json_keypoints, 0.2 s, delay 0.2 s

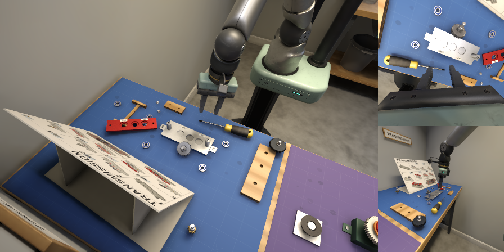R 511 -154 975, 14 -7 -99, 45 -88 12, 39. Camera 977 -17 1496, -56 -25 -79, -45 89 5
{"arm": {"points": [494.3, -145.9, 1093.6, 498.1, -127.7, 971.4, 524.7, -179.9, 978.7]}}

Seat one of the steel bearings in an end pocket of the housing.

{"arm": {"points": [589.0, -116.8, 1060.8, 576.3, -98.6, 939.2, 616.5, -141.6, 942.9]}}
